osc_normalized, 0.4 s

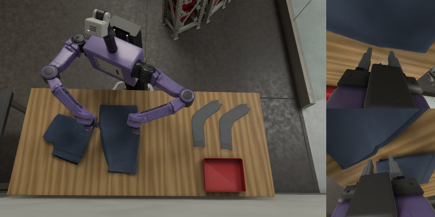R 491 69 892, 2 2 -100, 98 21 2, 46. L 374 323 889, 0 0 -100, -84 -54 0, 49. Base. Camera 622 578 2274, -31 -11 -94, -44 90 4

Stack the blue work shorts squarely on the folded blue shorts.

[0.004, 0.019, -0.126, -0.023, 0.015, 0.308, 0.01, 0.013, -0.014, -0.092, 0.002, 0.002, -0.094, -0.05, 0.000, 0.000, 0.000]
